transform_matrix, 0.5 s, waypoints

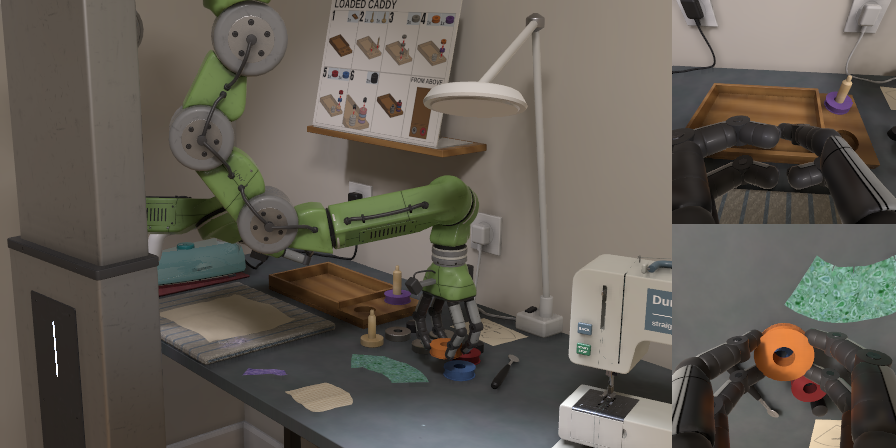R 347 -390 62, 1 1 -100, 14 99 1, 37, tips 19 -26 146, 18 27 146, -18 25 146, -18 -25 146. L 428 39 129, 89 -8 -44, -9 -100 0, 0, tips 0 0 147, 18 -11 108, -18 -11 108, -18 11 108. Base. Camera -906 -1354 665, 69 68 -24, 70 -71 0
right matrix: -0.990 0.141 0.010 0.347 0.141 0.990 0.014 -0.390 -0.008 0.015 -1.000 0.062; gripper: 0.037; thumb: 0.019 -0.026 0.146; index: 0.018 0.027 0.146; middle: -0.018 0.025 0.146; ring: -0.018 -0.025 0.146
left matrix: 0.438 -0.087 0.895 0.428 -0.041 -0.996 -0.077 0.039 0.898 -0.003 -0.440 0.129; gripper: 0.000; thumb: 0.000 0.000 0.147; index: 0.018 -0.011 0.108; middle: -0.018 -0.011 0.108; ring: -0.018 0.011 0.108
base: 0.000 0.000 0.000

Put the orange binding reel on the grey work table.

right matrix: -0.990 0.142 0.005 0.316 0.142 0.990 0.003 -0.432 -0.004 0.004 -1.000 0.018; gripper: 0.022; thumb: 0.019 -0.018 0.144; index: 0.018 0.015 0.143; middle: -0.018 0.015 0.143; ring: -0.018 -0.015 0.143
left matrix: 0.438 -0.086 0.895 0.427 -0.041 -0.996 -0.076 0.039 0.898 -0.003 -0.440 0.129; thumb: 0.000 0.001 0.147; middle: -0.018 -0.012 0.108; ring: -0.018 0.012 0.108
